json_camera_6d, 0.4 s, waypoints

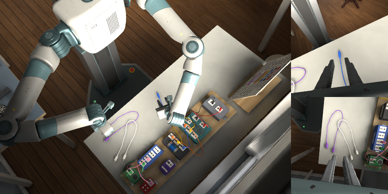R -193 169 1443, 7 38 92, 67 67 -33, 22. L 95 23 1622, -19 -30 93, 93 -35 7, 33. Base. Camera 1589, -7 -38 -92
{"right": {"position": [-0.193, 0.169, 1.443], "rotation": [0.739, -0.642, 0.206, 0.670, 0.667, -0.326], "gripper": 0.022}, "left": {"position": [0.095, 0.023, 1.622], "rotation": [-0.306, -0.886, -0.349, 0.933, -0.351, 0.073], "gripper": 0.033}, "base": [0.000, 0.000, 0.000]}

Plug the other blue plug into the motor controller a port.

{"right": {"position": [-0.193, 0.169, 1.443], "rotation": [0.739, -0.642, 0.206, 0.670, 0.667, -0.326], "gripper": 0.022}, "left": {"position": [0.092, 0.022, 1.645], "rotation": [-0.311, -0.874, -0.374, 0.930, -0.361, 0.071], "gripper": 0.033}, "base": [0.000, 0.000, 0.000]}
